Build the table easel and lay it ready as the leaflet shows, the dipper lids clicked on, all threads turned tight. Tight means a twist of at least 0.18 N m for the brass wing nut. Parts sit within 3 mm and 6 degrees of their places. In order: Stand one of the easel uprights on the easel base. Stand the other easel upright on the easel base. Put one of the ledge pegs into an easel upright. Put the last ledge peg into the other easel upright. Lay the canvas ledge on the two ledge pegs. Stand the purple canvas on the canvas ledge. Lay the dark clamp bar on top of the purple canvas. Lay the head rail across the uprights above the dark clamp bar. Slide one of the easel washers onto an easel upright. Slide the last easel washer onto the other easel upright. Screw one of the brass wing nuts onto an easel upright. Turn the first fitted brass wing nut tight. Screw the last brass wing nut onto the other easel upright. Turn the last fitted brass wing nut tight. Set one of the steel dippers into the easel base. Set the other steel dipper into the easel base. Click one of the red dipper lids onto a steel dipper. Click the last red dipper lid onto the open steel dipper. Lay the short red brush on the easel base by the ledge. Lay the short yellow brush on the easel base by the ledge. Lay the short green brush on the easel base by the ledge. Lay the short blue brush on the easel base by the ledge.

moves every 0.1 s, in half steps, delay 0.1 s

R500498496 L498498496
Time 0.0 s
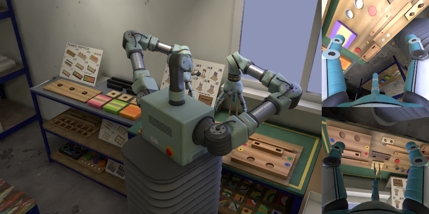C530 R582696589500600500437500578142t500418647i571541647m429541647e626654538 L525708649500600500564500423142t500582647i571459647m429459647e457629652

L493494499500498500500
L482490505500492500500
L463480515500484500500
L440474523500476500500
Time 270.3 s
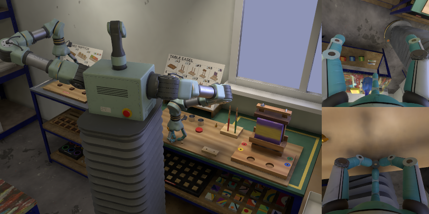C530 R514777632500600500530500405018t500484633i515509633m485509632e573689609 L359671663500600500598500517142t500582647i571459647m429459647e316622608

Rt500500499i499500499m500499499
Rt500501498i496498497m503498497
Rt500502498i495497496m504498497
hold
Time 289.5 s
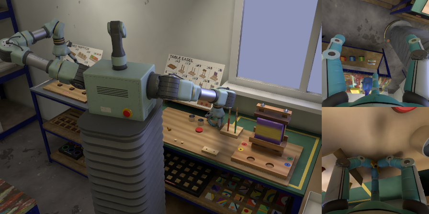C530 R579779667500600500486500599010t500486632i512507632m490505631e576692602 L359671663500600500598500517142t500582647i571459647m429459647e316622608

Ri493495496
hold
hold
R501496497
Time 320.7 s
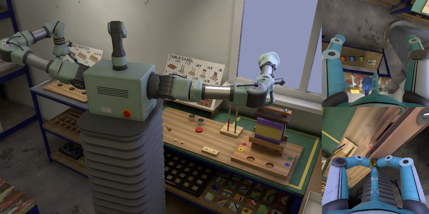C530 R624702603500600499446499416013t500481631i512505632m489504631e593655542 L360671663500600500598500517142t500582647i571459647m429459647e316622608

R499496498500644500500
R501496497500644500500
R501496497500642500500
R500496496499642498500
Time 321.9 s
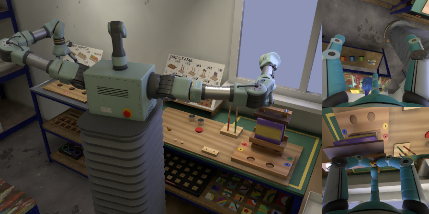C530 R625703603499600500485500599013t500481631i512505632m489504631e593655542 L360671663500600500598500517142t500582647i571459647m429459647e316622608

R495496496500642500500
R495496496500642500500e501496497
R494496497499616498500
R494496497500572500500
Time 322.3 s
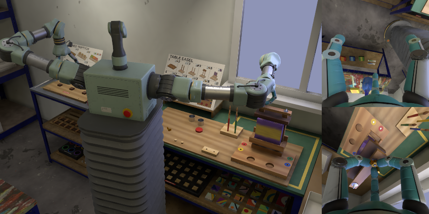C530 R625703603499600500559500581013t500481631i512505632m489504631e593655541 L360671663500600500598500517142t500582647i571459647m429459647e316622608

hold
R494496497500510500500
hold
hold
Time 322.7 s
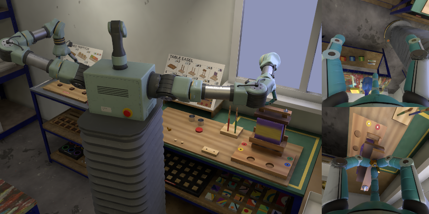C530 R625703603500600500570500571013t500481631i512505632m489504631e593654541 L360671663500600500598500517142t500582647i571459647m429459647e316622608

hold
R496496497t500504498
R496494497t500500499i495499496m503501497
Rt500494502i505505499m493506500
R496492497t500490503i512508500m487509501
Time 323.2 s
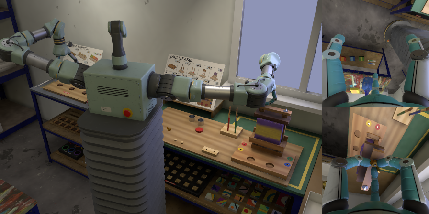C530 R625702603500600500570501571016t500480631i512507631m488506630e593655541 L360671663500600500598500517142t500582647i571459647m429459647e316622608

R496492497t500491503i513508501m487509502
R497494499500492500500t500496500i509505501m492505502
R497496499500452500500
R497498499500404500500i501500500
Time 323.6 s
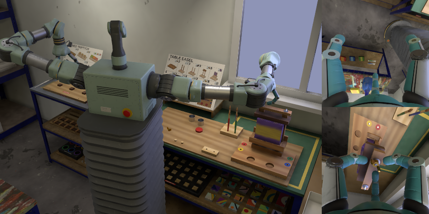C530 R625702603500600500565501576040t500472633i524514632m476514633e593655542 L359671663500600500598500517142t500582647i571459647m429459647e316622608

R499498498500368500500
R498498496500352500500
R498498496500348500500
R496498497500346500500
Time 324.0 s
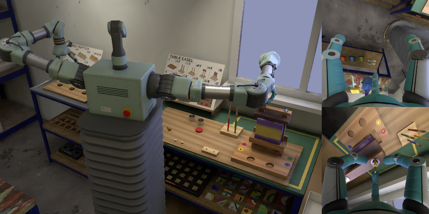C530 R625702603499600500494500600040t500472633i525514632m476514633e593655541 L359671663500600500598500517142t500582647i571459647m429459647e316622608

R497498499500344500500
R497500499500344500500
R499500498500344500500
R499498498500346500500
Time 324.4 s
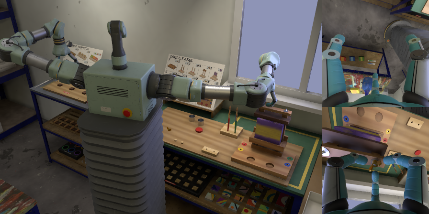C530 R625702603499600499419500559040t500472633i525514632m476514633e593654542 L359671663500600500598500517142t500582647i571459647m429459647e316622608

R499498498500346500500
R499498498500346500500
R497498499500344500500
R497498499500344500500
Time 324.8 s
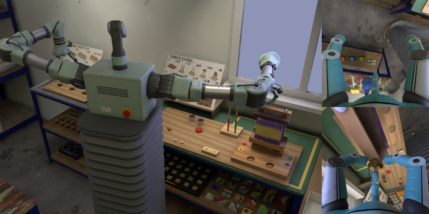C530 R625702603500600499403499476040t500472633i525514632m476514633e593654542 L359671663500600500598500517142t500582647i571459647m429459647e316622608

R497498499500346500500
R497498499501346502500
R499498498501346502500
R499498498501344502500
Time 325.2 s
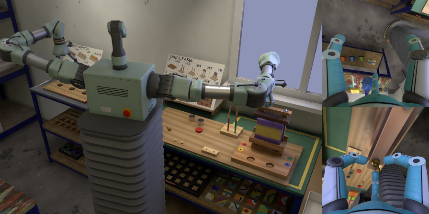C530 R625702603499600499455499410040t500472633i525514632m476514633e593654542 L359671663500600500598500517142t500582647i571459647m429459647e316622608

R499498498502344499500
R497498499502344499500
R496498497502346499500
R496498497500346500500t500505500i496498500m504498500
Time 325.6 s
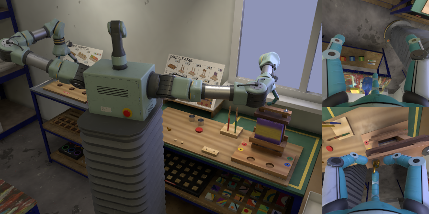C530 R625702603500600500540500409040t500472633i525514632m476514633e593654542 L359671663500600500598500517142t500582647i571459647m429459647e316622608

R497498499500346500500t500506500
R499498498500354500500i496498500m505497500
R497498499500394500500t500503500i496498500m505497500
R499498498500440500500t500502500i496498500m505497500
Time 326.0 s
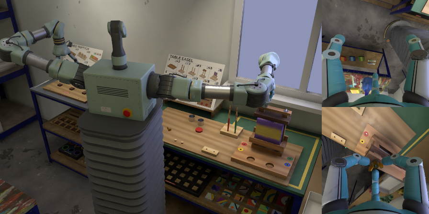C530 R625702603500600500594500465029t500478633i520512632m481511633e593654542 L359671663500600500598500517142t500582647i571459647m429459647e316622608

Rt500503500i496498500m505497500
Rt500503500i496497500m505497500
Rt500504500i496497500m505497500
Rt500504500i496497500m505497500
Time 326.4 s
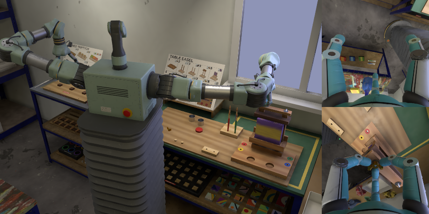C530 R625702603500600500597500475019t500482633i516509633m487508633e593654542 L359671663500600500598500517142t500582647i571459647m429459647e316622608

Rt500504500i495498500m500500499
Rt500504500i495498500
Rt500505500i494498500
Rt500505499i494498499
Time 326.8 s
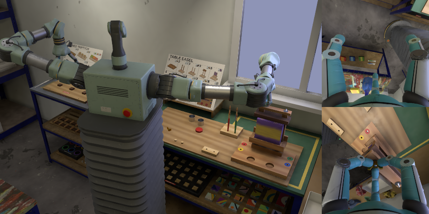C530 R625702603500600500597500475013t500487633i512506634m486508633e593654542 L359671663500600500598500517142t500582647i571459647m429459647e316622608

R498498496500526500500t500500499i494498499
R498498496500570500500t500501499i496498497m504498498
R498498496500612500500t500504497i493496494m509495495
R498498496500636500500t500508495i488495490m512493492
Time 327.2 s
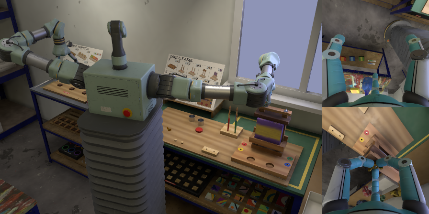C530 R625703604500600500585500448010t500489632i511504633m486509633e593654542 L360671663500600500598500517142t500582647i571459647m429459647e316622608

R498498496500646500500
R498498496500648500500
R498498496500648500500
R498498496500648500500
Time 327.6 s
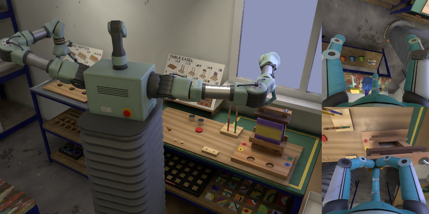C530 R625703603499600500520500402009t500489632i511503633m487509632e593654542 L360671663500600500598500517142t500582647i571459647m429459647e316622608

R498498496500648500500i487497492
R497498495500650500500
R497498495500650500500
R495498496499650498500
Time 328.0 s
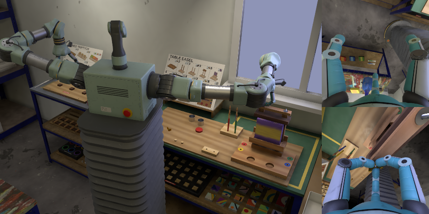C530 R625703603499600500441500420009t500489632i511503633m487509632e593654541 L360671663500600500598500517142t500582647i571459647m429459647e316622608

R495498496500648500500
R495498496500648500500
R496498497500648500500i487498491m509492493
R496498497500648500500
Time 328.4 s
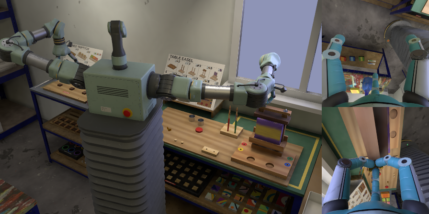C530 R625703603499600500401499490009t500489632i511503633m487509632e593654541 L359671663500600500598500517142t500582647i571459647m429459647e316622608

R496498497500650500500
R495498498500650500500
R495498498500650500500
R497498499500648500500
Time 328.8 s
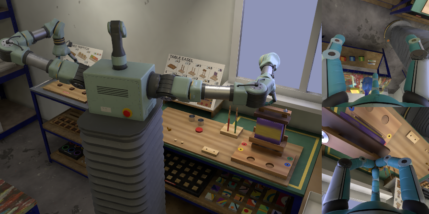C530 R625703603500600500426500567009t500489632i511503633m487508632e593654541 L359671663500600500598500517142t500582647i571459647m429459647e316622608

R497498499500648500500
R497498499500648500500
R497498499500650500500
R497498499500650500500i486499492
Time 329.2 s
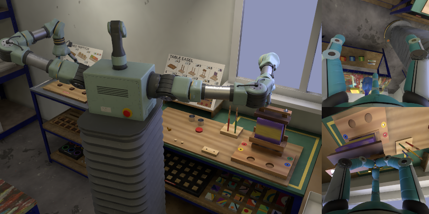C530 R624703603500600500500500600009t500489632i511503633m487508632e593655541 L359671663500600500598500517142t500582647i571459647m429459647e316622608

R497498499501650502500
R497498499501648502500
R497498499500624500500
R499498498500580500500
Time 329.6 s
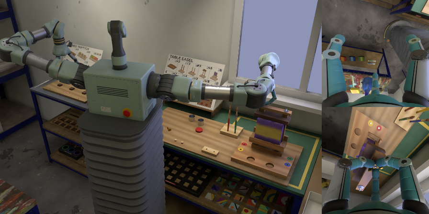C530 R624703603499600500573501568009t500489632i510503633m487508632e593655541 L359671663500600500598500517142t500582647i571459647m429459647e316622608

Rt500505497i488500493m509493494
Rt500504497i490501494m507494495
hold
hold
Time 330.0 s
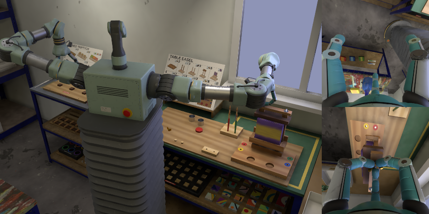C530 R624703603500600500583501555009t500489632i510504633m486508633e593655542 L359671663500600500598500517142t500582647i571459647m429459647e316622608

Rt500503498i493499496m506495496
R498496496t500501500i498500499m502498499
R498494496t500499500i501500500m500501500
Rt500498500i502501500m499501500
R499494498t500496500i503502500m497502500
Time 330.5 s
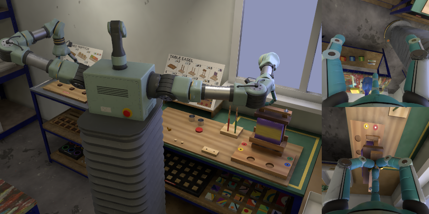C530 R624702603499600500583501555012t500488632i512504633m485509633e593655541 L359671663500600500598500517142t500582647i571459647m429459647e316622608

R499494498500492500500t500495500i503503500m496502500
R499494498500452500500t500488500i512509499m490505499
R498496496500404500500t500487500i512509499
R498498496500368500500t500491501i509506500m495503500
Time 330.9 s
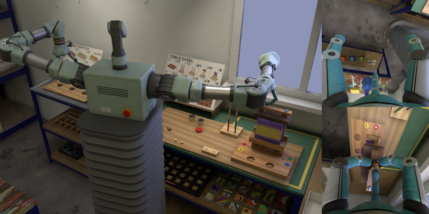C530 R624702603499600500570501572033t500476632i521511633m477513632e593655542 L359671663500600500598500517142t500582647i571459647m429459647e316622608

R498498496500352500500i503503500
R497498499500348500500t500499500
R499498498500346500500
R499500498500346500500
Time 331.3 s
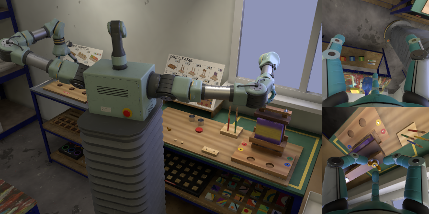C530 R624702603500600500493500600040t500472632i524514633m476514633e593655542 L359671663500600500598500517142t500582647i571459647m429459647e316622608

R498498496500344500500
R498498496500344500500
R498498496500344500500
R499498498500346500500
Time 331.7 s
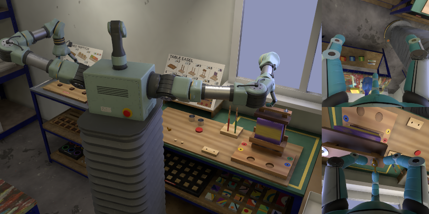C530 R625702603500600500419500558040t500472632i524514633m476514633e593655542 L359671663500600500598500517142t500582647i571459647m429459647e316622608

R499500498500346500500
R499498498500346500500
R499498498500344500500
R498498496500344500500
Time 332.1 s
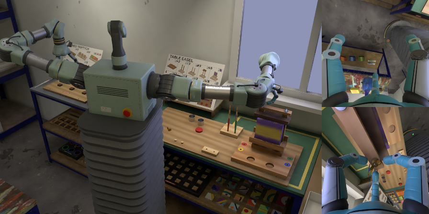C530 R625702603500600499403499476040t500472632i524514633m476514633e593655542 L359671663500600500598500517142t500582647i571459647m429459647e316622608

R498498496500346500500
R498498496501346502500
R499498498501346502500
R499498498501344502500
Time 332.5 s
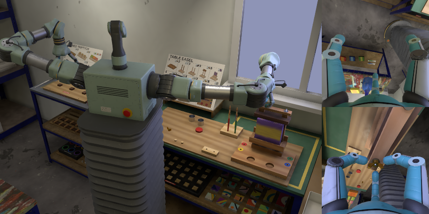C530 R625702603499600499456499410040t500472632i524514633m476514633e593654542 L359671663500600500598500517142t500582647i571459647m429459647e316622608

R499498498502344499500
R499498498502344499500
R498498496502346499500t500504500i496498500m504498500
R498498496500346500500t500505500i496497500m504497500
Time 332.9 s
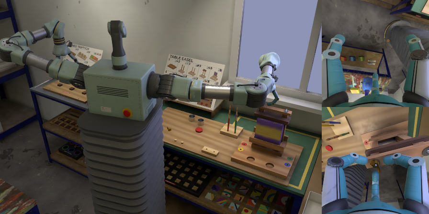C530 R625703603500600500541500409038t500473632i523514633m476514633e593654541 L359671663500600500598500517142t500582647i571459647m429459647e316622608

R499498498500354500500i496497500m504497500
R499498498500394500500t500503500i496497500m504497500
R499500498500440500500t500503500i496498500m505498500
Ri496498500m505498500
